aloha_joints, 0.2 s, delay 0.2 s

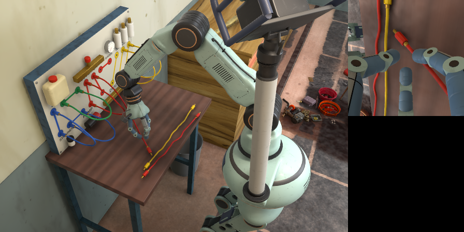R joints -7 35 100 16 59 26, 406 116 914, -35 21 -91, 79 -46 -41, 20, tips 0 -18 147, 16 9 147, -15 9 147. Torso joints 289. Base. Camera -132 911 1948, 32 -64 -70, -89 -45 1
[-0.125, 0.603, 1.752, 0.279, 1.025, 0.461, 0.14, 0.000, -0.018, 0.147, 0.016, 0.009, 0.147, -0.015, 0.009, 0.147, 0.289, 0.000, 0.000, 0.000]

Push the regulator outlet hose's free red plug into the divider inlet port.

[-0.138, 0.627, 1.804, 0.312, 0.958, 0.461, 0.14, 0.000, -0.018, 0.147, 0.015, 0.009, 0.147, -0.016, 0.009, 0.147, 0.289, 0.000, 0.000, 0.000]
